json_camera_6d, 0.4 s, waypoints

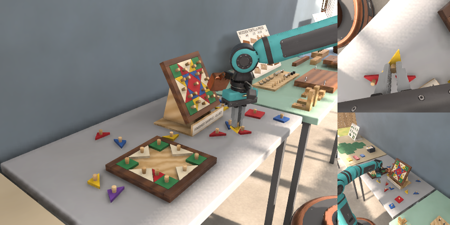R 234 35 1050, 0 92 40, -92 15 -36, 11. Base. Camera 526, 1 -92 -39
{"arm": {"position": [0.234, 0.035, 1.050], "rotation": [0.395, 0.364, -0.843, -0.919, 0.154, -0.364], "gripper": 0.011}, "base": [0.000, 0.000, 0.000]}

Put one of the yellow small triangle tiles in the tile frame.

{"arm": {"position": [0.084, 0.071, 0.964], "rotation": [-0.127, 0.386, -0.914, -0.992, -0.049, 0.117], "gripper": 0.000}, "base": [0.000, 0.000, 0.000]}
